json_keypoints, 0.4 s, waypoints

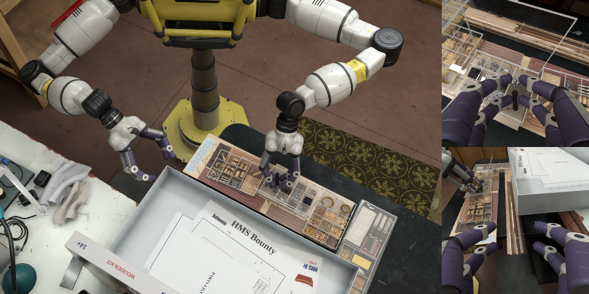R 774 -115 162, 41 65 -64, 84 -54 0, 96, tips 29 -61 234, 29 61 234, -29 61 234, -29 -61 234. L 769 366 71, 52 -6 -85, -11 -99 0, 14, tips 29 20 235, 29 -20 235, -29 -18 234, -29 20 234. Camera 1586 178 1766, -49 -3 -87, -5 100 0
{"right": {"points": [724.2, -192.8, 238.9, 724.9, -83.9, 162.1, 822.5, -146.2, 162.0], "thumb": [29.5, -60.8, 234.5], "index": [29.5, 60.6, 234.4], "middle": [-29.5, 60.6, 234.4], "ring": [-29.5, -60.6, 234.4]}, "left": {"points": [706.4, 373.4, 173.4, 767.4, 349.4, 71.5, 771.0, 383.1, 71.4], "thumb": [29.5, 19.7, 234.6], "index": [29.5, -19.8, 234.7], "middle": [-29.5, -18.3, 233.9], "ring": [-29.5, 19.9, 233.9]}}

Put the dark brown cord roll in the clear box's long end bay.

{"right": {"points": [723.8, -194.2, 239.0, 723.8, -84.2, 163.5, 822.1, -146.9, 162.1], "thumb": [29.5, -60.6, 234.4], "index": [29.5, 61.0, 234.4], "middle": [-29.5, 61.0, 234.4], "ring": [-29.5, -61.0, 234.4]}, "left": {"points": [706.3, 372.8, 177.0, 766.9, 342.2, 75.1, 771.7, 390.4, 74.9], "thumb": [29.5, 27.7, 234.6], "index": [29.5, -27.9, 234.7], "middle": [-29.5, -32.4, 235.0], "ring": [-29.5, 34.8, 235.3]}}
